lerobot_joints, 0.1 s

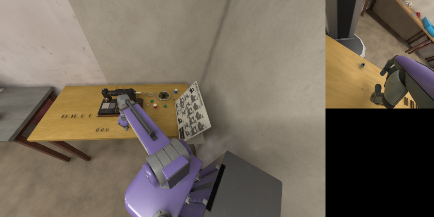R joints 20 78 29 18 -95 -140, 480 -116 867, 14 -17 -98, -46 86 -21, 10, tips 17 28 104, 18 68 105, 6 36 87, -9 31 78, -18 32 70. Torso joints 697. Base. Head -55 52. Camera -1 109 1669, 35 -50 -79, -82 -58 0
{"j1.pos": 20.2, "j2.pos": 77.7, "j3.pos": 28.9, "j4.pos": 17.7, "j5.pos": -95.0, "j6.pos": -140.4, "grip.pos": 10, "thumb_x.pos": 17.1, "thumb_y.pos": 27.5, "thumb_z.pos": 104.2, "index_x.pos": 17.9, "index_y.pos": 68.2, "index_z.pos": 105.4, "middle_x.pos": 6.2, "middle_y.pos": 36.1, "middle_z.pos": 86.5, "ring_x.pos": -8.9, "ring_y.pos": 31.5, "ring_z.pos": 78.2, "little_x.pos": -18.4, "little_y.pos": 32.2, "little_z.pos": 69.8, "t1.pos": 696.5, "forward.pos": 0.0, "left.pos": 0.0, "turn_left.pos": 0.0, "pan.pos": -54.9, "tilt.pos": 52.1}

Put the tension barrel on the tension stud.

{"j1.pos": 21.2, "j2.pos": 73.7, "j3.pos": 36.7, "j4.pos": 15.0, "j5.pos": -104.5, "j6.pos": -153.6, "grip.pos": 10, "thumb_x.pos": 17.1, "thumb_y.pos": 27.4, "thumb_z.pos": 104.2, "index_x.pos": 17.8, "index_y.pos": 68.1, "index_z.pos": 105.4, "middle_x.pos": 6.2, "middle_y.pos": 36.1, "middle_z.pos": 86.6, "ring_x.pos": -9.0, "ring_y.pos": 31.5, "ring_z.pos": 77.4, "little_x.pos": -18.1, "little_y.pos": 32.3, "little_z.pos": 70.2, "t1.pos": 696.5, "forward.pos": 0.0, "left.pos": 0.0, "turn_left.pos": 0.0, "pan.pos": -54.9, "tilt.pos": 52.1}
